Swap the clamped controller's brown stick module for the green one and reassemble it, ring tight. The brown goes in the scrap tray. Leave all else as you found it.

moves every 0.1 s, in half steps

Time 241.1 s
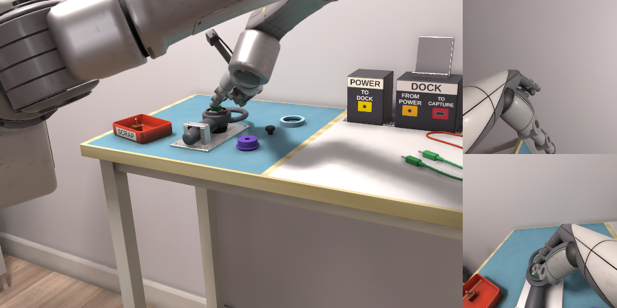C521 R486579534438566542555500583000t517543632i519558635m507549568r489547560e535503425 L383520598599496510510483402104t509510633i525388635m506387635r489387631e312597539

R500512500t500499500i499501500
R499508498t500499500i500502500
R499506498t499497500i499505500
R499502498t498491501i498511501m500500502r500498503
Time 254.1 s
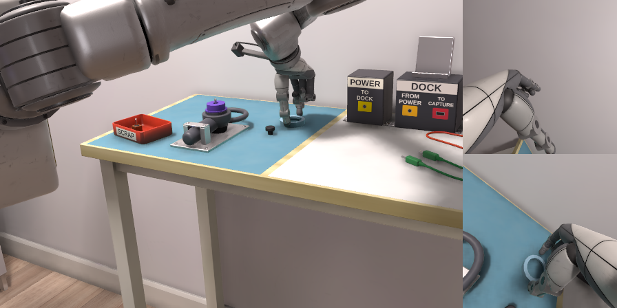C521 R526592543500600500551500586038t512513634i516587635m507547580r489543571e531511441 L383520598599496510510483402104t509510633i525388635m506387635r489387631e312596538

R499510496i500495500
R499504498t500503500i500495500
Ri500495500
Rt500502500i500495500
hold
Rt500508499i501490498m500500497r500500498
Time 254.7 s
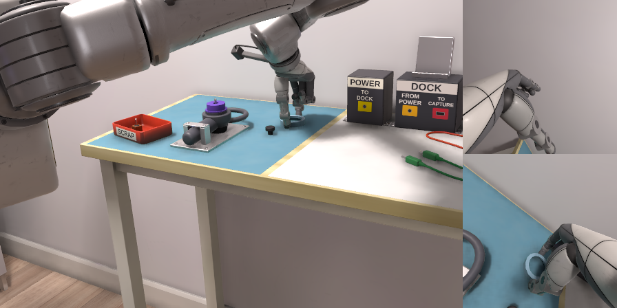C521 R526593544500600501551499586034t513515634i516584636m507547580r489543571e531512441 L383520598599496510510483402104t509510633i525388635m506387635r489387631e312596538

Rt501515498i502483497r500500497
Rt501516498i502483497m500500496r500500497
Rt501518498i502482497m500500497r500500497
Rt501517498m500500497r500500497
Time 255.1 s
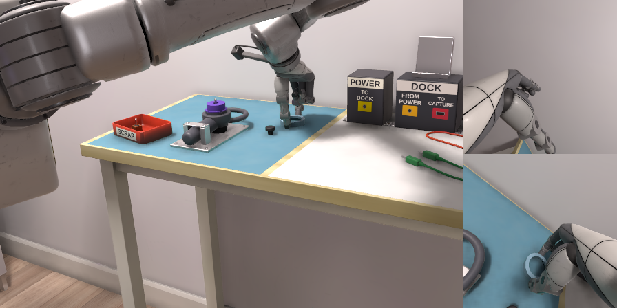C521 R526593543500600500551500586032t513516634i516582635m507547575r489543567e531512441 L383520598599496510510483402104t509510633i525388635m506387635r489387631e312596538

Rt501517498m500500497r500500497
R499498496t501517498m500500497r500501497
R499488496t501517497m500500497r500501497
R501472498500496500500t501517497m500500497r500501497
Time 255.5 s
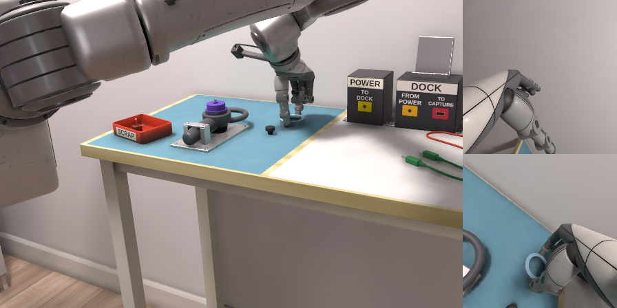C521 R526592543500600500551500586032t513516634i516582635m507547571r489544563e531512441 L383520598599496510510483402104t509510633i525388635m506387635r489387631e312596538

R499440498500478500500t501518497m500500497
R497416497500460500500t501517498m500501497r500501498
R484412494501452502500t501517498
R466424491501454502500t501517498m500501499r500502499
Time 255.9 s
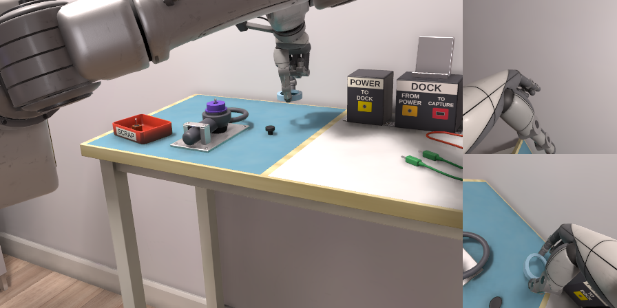C521 R525578543500600500530500596032t513516634i516581635m507548568r489545561e533509435 L383520598599496510509483402104t509510633i525388635m506387635r489387631e312596538

R438448486501470502500t501518497
R414472481t501518497e492464500
R398486477t501518497e485456513
R392492476t501518497e483462519
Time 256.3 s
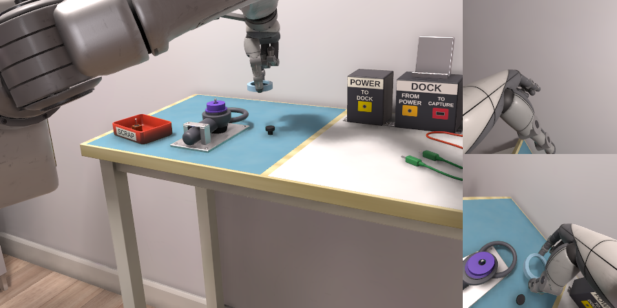C521 R506571539500600500517500599033t513516634i516582635m507548568r489547560e532502434 L383520598599496510510483402104t509510633i525388635m506387635r489387631e312596538

R392496476t501518497
R400498478t501518497
R418508481t501518497
R438520486t501518497
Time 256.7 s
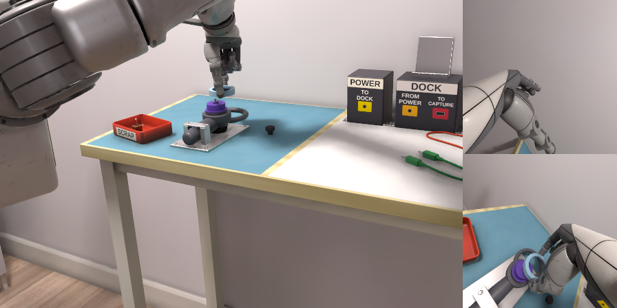C521 R488571536500600500517500599032t513516634i516582635m507548568r489547560e528496439 L383520598599496510510483402104t509510633i525388635m506387635r489387631e312596538

R466524491t501518497
R488520495t501518497
R499512496t501518497
Rt501518497
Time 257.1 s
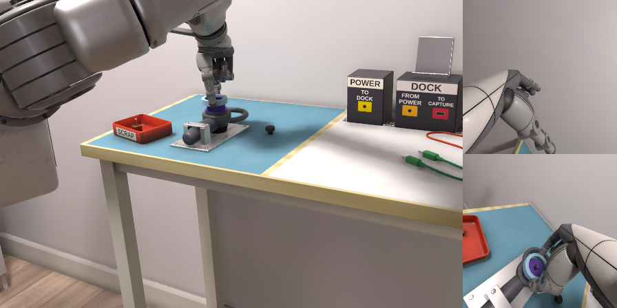C521 R484576535499600500517500599032t513516634i516582635m507548568r489547560e528497441 L384520598599496510510483402104t509510633i525388635m506387635r489387631e312596538

Rt501518497
Rt501518497
R501498498t501518497
R506500498502500508500t501518497
R508502498503500518500t501518497
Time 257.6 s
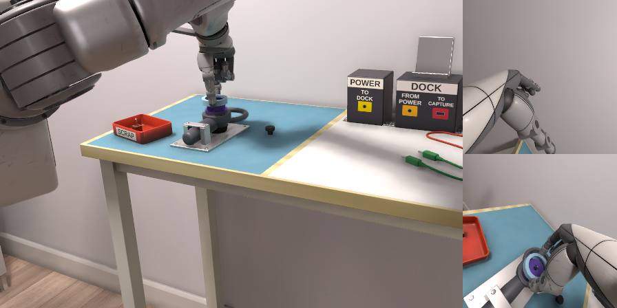C521 R484576535496600501517500599032t513516634i516582635m507548568r489547560e528498441 L383520598599496510510483402104t509510633i525388635m506387635r489387631e312596538

R512504497505500524500t501518497
R510504497505500524500t501518497
R506506498t501518497
R501506498502500506500t501518497
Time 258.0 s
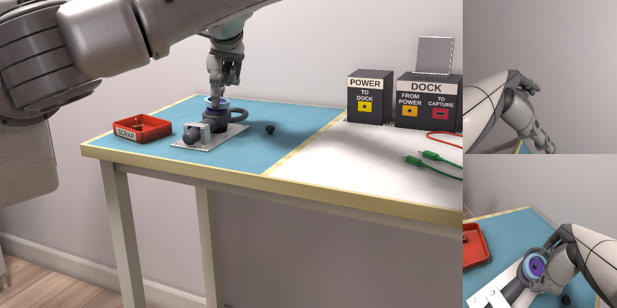C521 R486577535483599502517500599032t513516634i516582635m507548568r489547560e532505436 L384520598599496510510483402104t509510633i525388635m506387635r489387631e312596538

R495504497t501518497
R495502497t501518497
R496500499501500498500t501518497
R496500499500500494500t501518497
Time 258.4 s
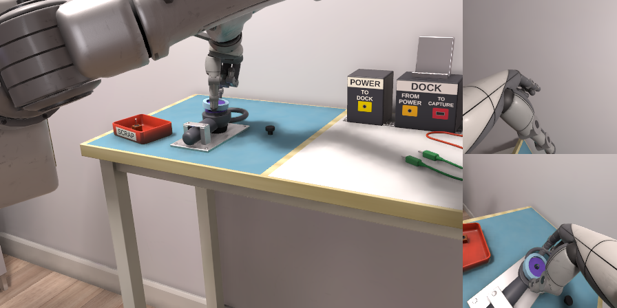C521 R485578535484599503517500599032t513516634i516582635m507548568r489547560e532506436 L383520598599496510510483402104t509510633i525388635m506387635r489387631e312596538

R493500498499500488500t501517497
R493500498497500482500t501517497
R496500499497500480500t501518497
R498502499497500480500t501518498
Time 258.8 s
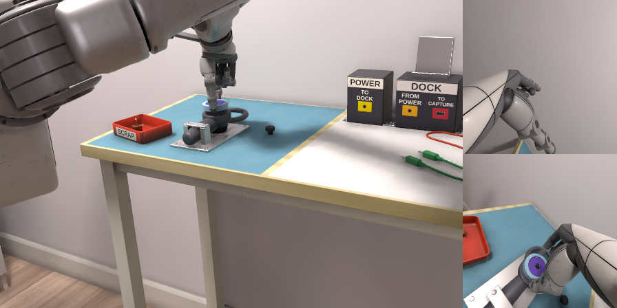C521 R484579535495600501517500599033t513516634i516581635m507548568r489547560e529502440 L383520598599496510510483402104t509510633i525388635m506387635r489387631e312596538

R499500498498500486500t501518498
Rt501518497
Rt501518497
Rt501518497
R499500496t501518497
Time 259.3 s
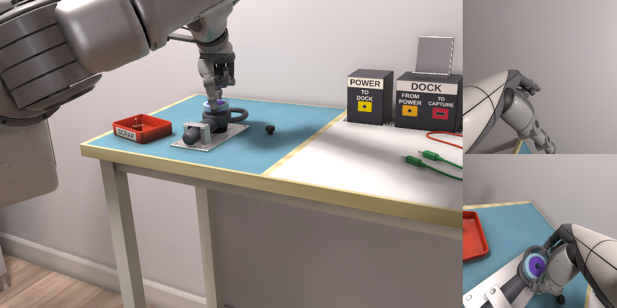C521 R485579535500600500517500599033t513516634i516581635m507548568r489547560e528500442 L383520598599496510510483402104t509510633i525388635m506387635r489387631e312596538

R499504496t501518497
R498508494t501518497
R499506496t501518497
Rt501518497
